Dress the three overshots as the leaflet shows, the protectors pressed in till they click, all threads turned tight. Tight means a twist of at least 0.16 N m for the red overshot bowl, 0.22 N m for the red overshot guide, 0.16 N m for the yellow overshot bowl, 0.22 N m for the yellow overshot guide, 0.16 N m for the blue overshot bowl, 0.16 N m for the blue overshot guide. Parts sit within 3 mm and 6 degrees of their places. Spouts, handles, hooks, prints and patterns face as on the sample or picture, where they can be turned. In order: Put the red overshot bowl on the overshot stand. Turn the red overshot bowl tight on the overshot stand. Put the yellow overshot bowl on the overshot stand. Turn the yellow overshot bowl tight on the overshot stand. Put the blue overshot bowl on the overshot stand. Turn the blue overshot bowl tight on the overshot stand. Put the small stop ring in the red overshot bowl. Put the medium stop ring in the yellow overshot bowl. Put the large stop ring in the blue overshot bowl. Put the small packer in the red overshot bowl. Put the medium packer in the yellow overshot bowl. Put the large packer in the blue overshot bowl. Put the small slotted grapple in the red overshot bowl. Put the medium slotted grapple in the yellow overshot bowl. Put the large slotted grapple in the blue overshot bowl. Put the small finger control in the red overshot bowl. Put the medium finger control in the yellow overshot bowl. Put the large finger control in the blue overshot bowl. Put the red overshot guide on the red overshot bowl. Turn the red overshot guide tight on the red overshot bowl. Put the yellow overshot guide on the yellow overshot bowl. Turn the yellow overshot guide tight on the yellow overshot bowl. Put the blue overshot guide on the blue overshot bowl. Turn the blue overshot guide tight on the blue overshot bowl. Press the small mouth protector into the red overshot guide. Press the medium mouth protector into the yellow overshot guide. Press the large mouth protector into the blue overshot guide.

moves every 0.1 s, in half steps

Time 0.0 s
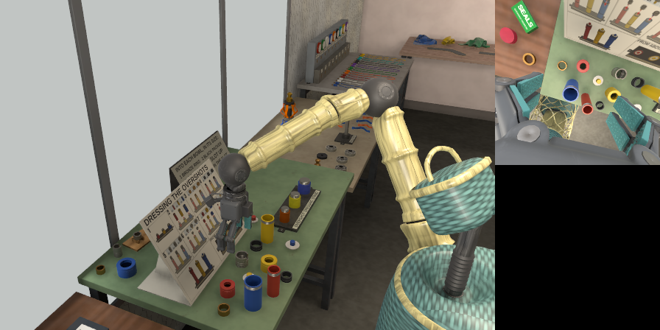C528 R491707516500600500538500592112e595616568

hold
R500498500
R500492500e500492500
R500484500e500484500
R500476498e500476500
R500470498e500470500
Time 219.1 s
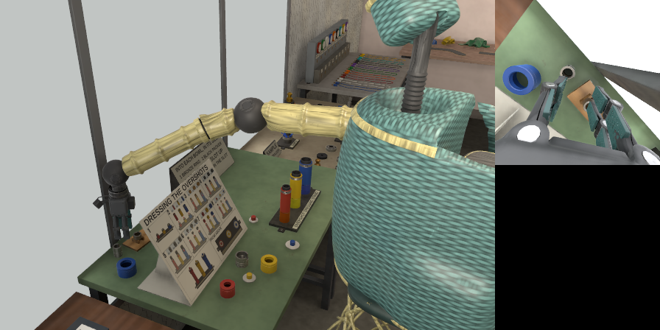C528 R389744573497600501491499600048e502643592

R481522473502500502500
R490508492
hold
hold
hold
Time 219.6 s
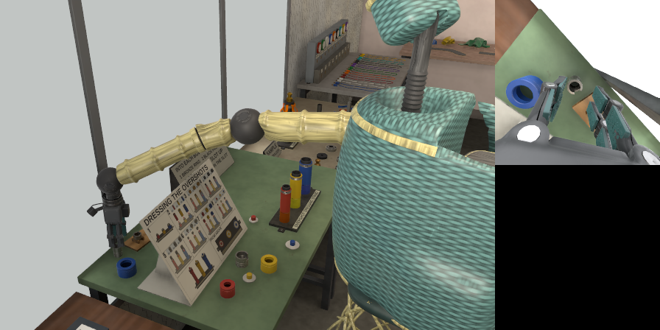C528 R386746570496600502491498600048e500647586

hold
R497506494
R494514491
R492526489
R495532493
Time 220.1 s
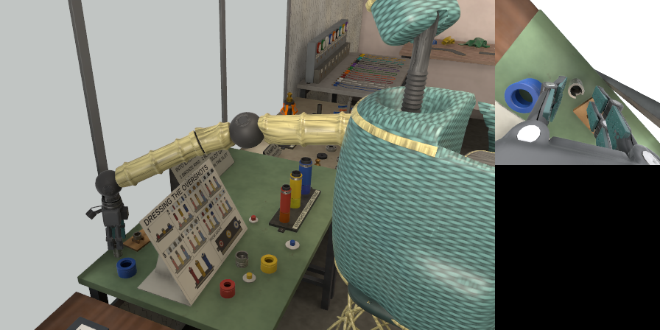C528 R384749568496600502491498600048e499650582

R499530496
R498518500
hold
hold
hold
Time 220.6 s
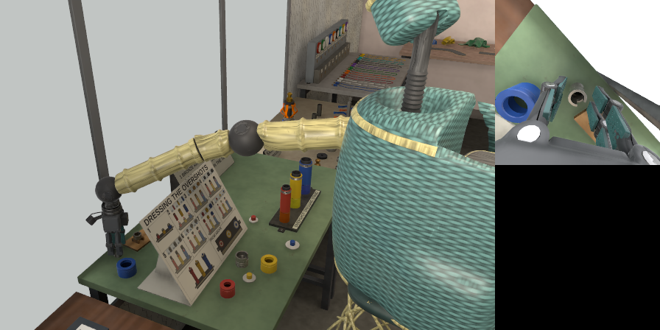C528 R384754568496600502491498600048e499654579

R502500500500500500473
hold
hold
hold
R500500500
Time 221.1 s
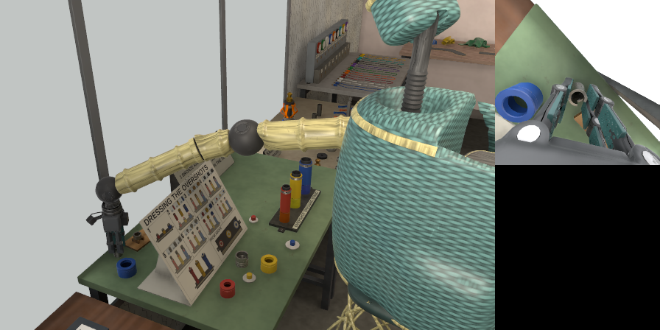C528 R384754568496600502491498600027e499654579

hold
R500500500500500500493
R500500500500500500504
hold
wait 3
R502480500
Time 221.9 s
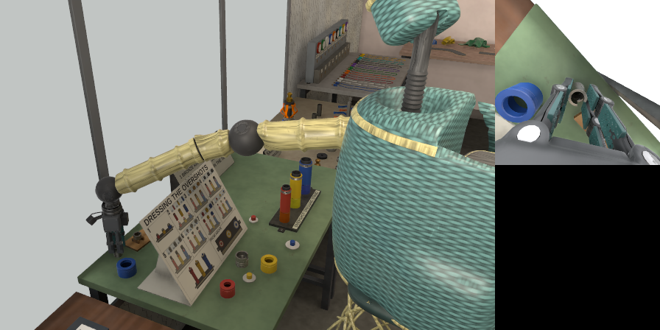C528 R384754568496600502491498600027e499654579

R506458499
R521430502e514428561
R542410506e520408586
R556402514
R563410521498502498500
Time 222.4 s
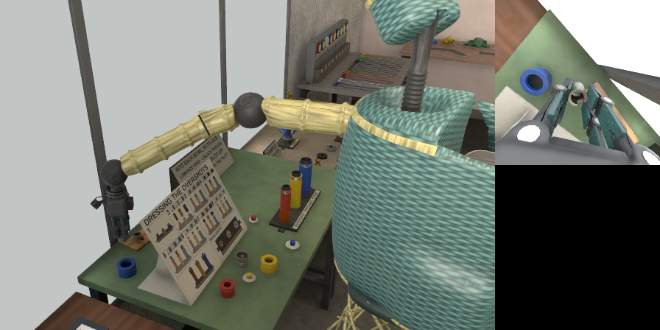C528 R392736569496600502491497600027e503634596

R566416524498506498500
R564416525498508498500e546416573
R566416524500512498500e549420564
R566416524500518498500e549418554
R568416524498522498500e552418551
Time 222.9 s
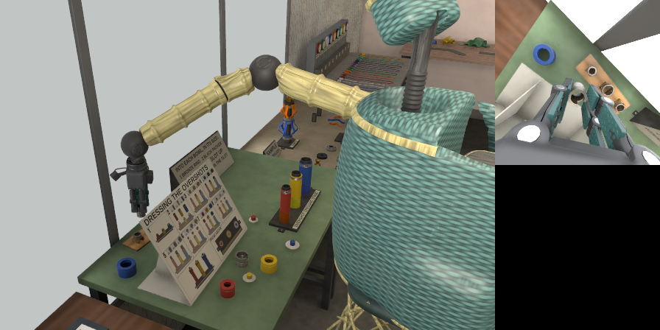C528 R409714576496600503501497600027e516609615

R565414522498524498500e556420546
R568414524500526498500e557424542
R568416524500526498500
R568416524498524498500
R570416523498524498500e565430532
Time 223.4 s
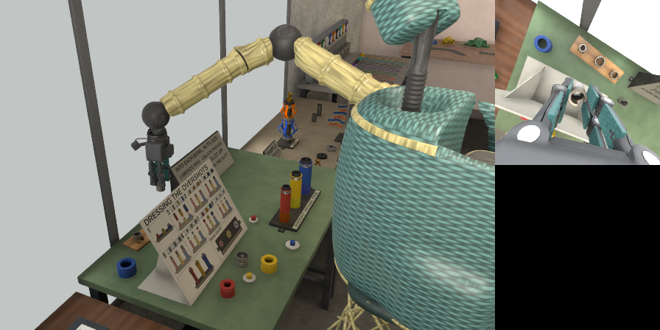C528 R427692582496600502523499597027e532588626

R572420525500526498500e569434532
R576430526500526498500e571440529
R587452528500526498500e575446532
R598476532500526498500e578458538
R600498534500524498500e577468538
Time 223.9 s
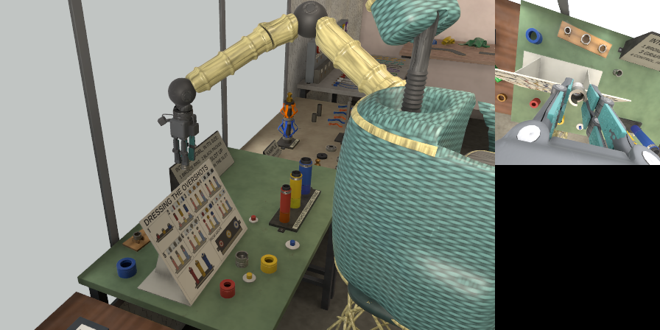C528 R450677590497600503545498589027e553573635

R602516534500524498500e574478537
R600528532500524498500e569486534
R598536532500526498500e567490532
R596536533500526498500e567490530
R598536532500524498500e566492528
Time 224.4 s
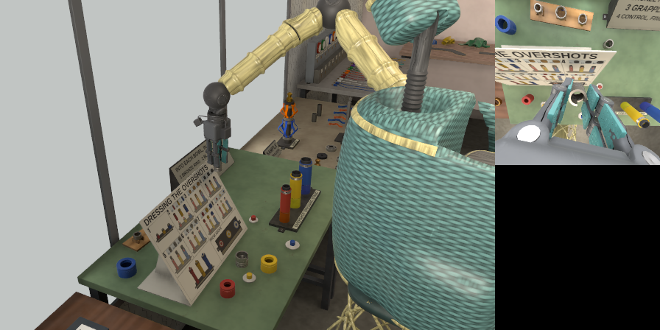C528 R476685599499600503565498576027e572568644

R598534532500524500500e568494528
R597534530500524500500e570498527
R597534530500526498500e570500525
R597536530502526498500e570502523
R596536533502524500500e571504521
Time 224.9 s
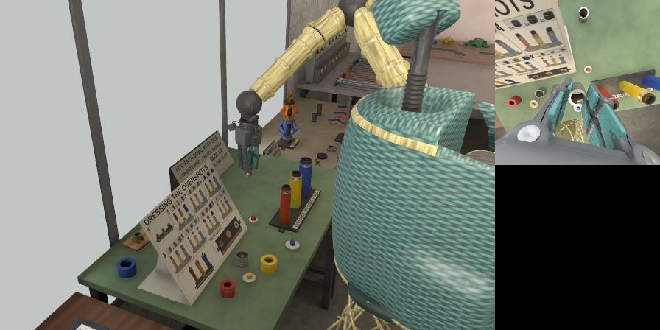C528 R503694608499600504581498559027e591568651

R597536530500522500500e573506521
R597534530500522498500e577510522
R595534531502520498500e577516522
R589534530502514500500
R578532526502510500500
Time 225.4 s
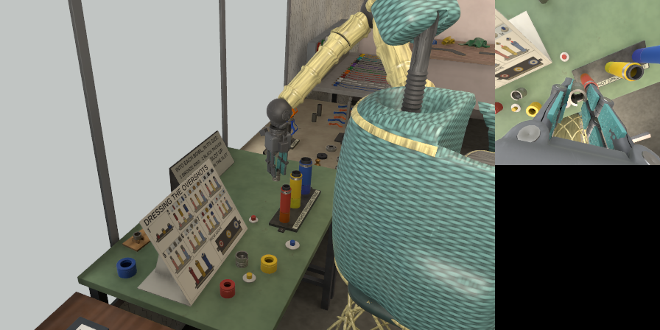C528 R528704617499600504590499543027e613571657

R552528517
R523524506
R504514499500500498500
hold
R500498500
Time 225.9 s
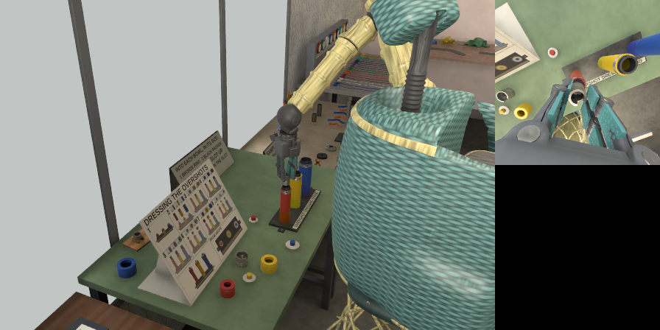C528 R535709619500600504591498541027e617574659

Re503506504
hold
hold
hold
hold
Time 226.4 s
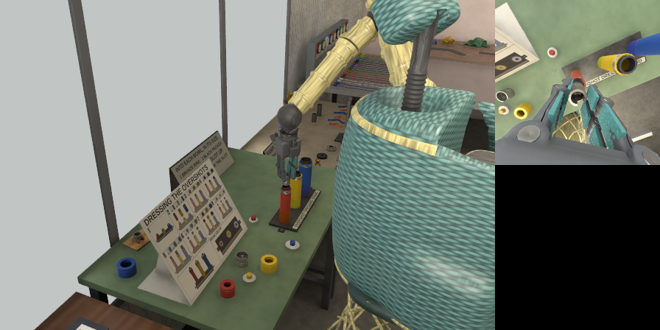C528 R536709619500600504591498541027e618574659

R500498498
R500498498
hold
hold
R500500498
R502504498500498500500
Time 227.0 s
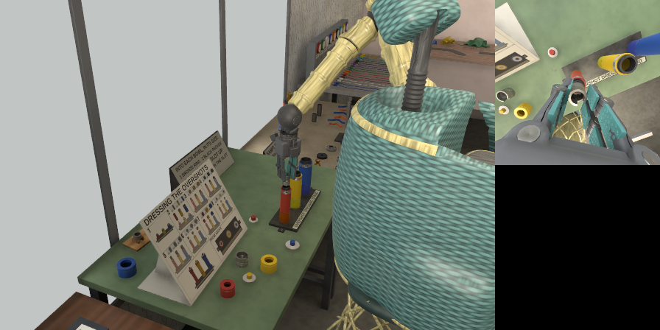C528 R536709619500600504591498541027e618574659

R502508500
R500510500
R500510498
R500510498
R500508498
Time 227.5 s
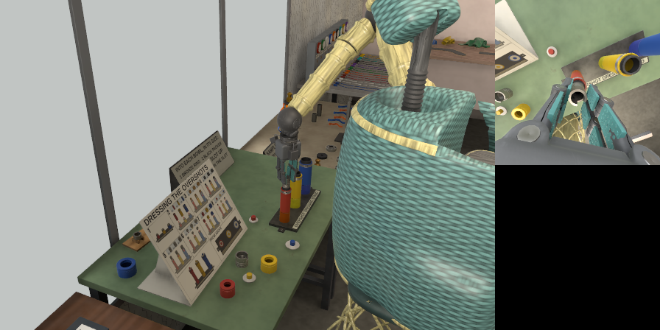C528 R536712619500600504591498542027e616575660

R500508500
R502512500
R502516500
R500518500
R500516500
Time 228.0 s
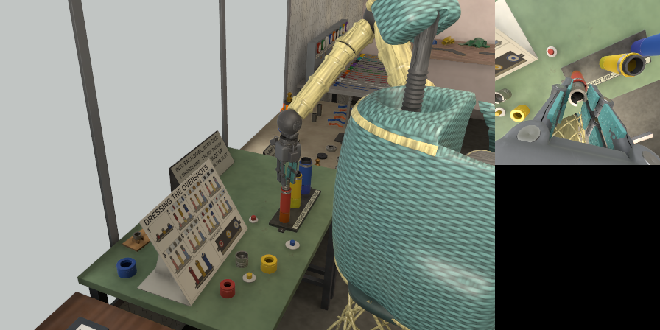C528 R536714619500600504591498542027e615576660

R502516500e493512503
R502516500e493512503
R502518498e491512504
R500520498e489512504
R500518498e489510504
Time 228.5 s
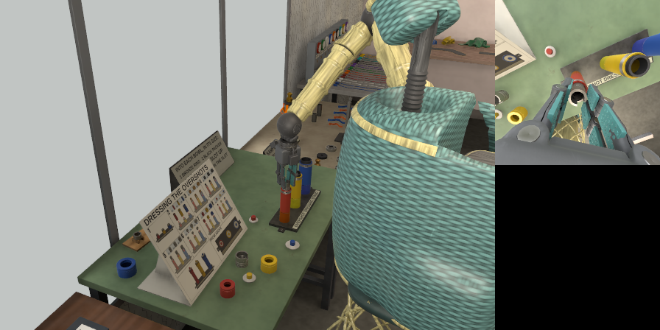C528 R536717619500600504591498542027e613578661

R502516498e491510504
R502514498e493510503
R502516498e493510503
R502518498e491510504
R500518498e491512504
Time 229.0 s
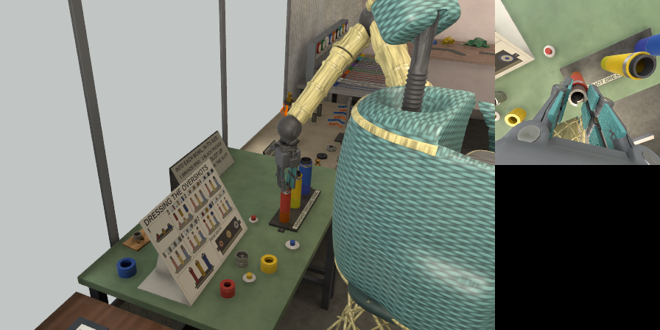C528 R536720619500600504591498542027e611580661

R500514498
hold
hold
R502502498
R502500498500500500511
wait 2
